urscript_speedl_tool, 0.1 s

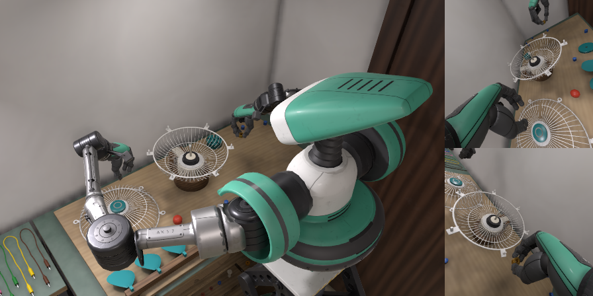R 102 930 1122, -1 100 0, -86 -1 51, 8, tips 15 34 124, 23 57 126, 6 57 125, -10 42 56, -22 42 51. L -278 925 909, 0 100 -1, -35 -1 -94, 26, tips 15 -26 124, 24 -67 125, 6 -67 125, -10 -40 66, -21 -39 59. Base. Camera 1159, 2 67 75, 100 -4 0

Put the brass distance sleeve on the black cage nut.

speedl(in_tool([0.144, 0.166, -0.012, 0.00, 0.00, 0.00]), a=5) # right
rq_move(255) # right
set_thumb([0.000, 0.000, 0.000]) # right
set_index([0.000, 0.000, 0.000]) # right
set_middle([0.000, 0.000, 0.000]) # right
set_ring([0.000, 0.000, 0.000]) # right
set_little([0.000, 0.000, 0.000]) # right
speedl(in_tool([0.000, 0.000, 0.000, 0.00, 0.00, 0.00]), a=5) # left
rq_move(185) # left
set_thumb([0.000, 0.000, 0.000]) # left
set_index([0.000, 0.000, 0.000]) # left
set_middle([0.000, 0.000, 0.000]) # left
set_ring([0.000, 0.000, 0.000]) # left
set_little([0.000, 0.000, 0.000]) # left
set_base([0.000, 0.000, 0.00])
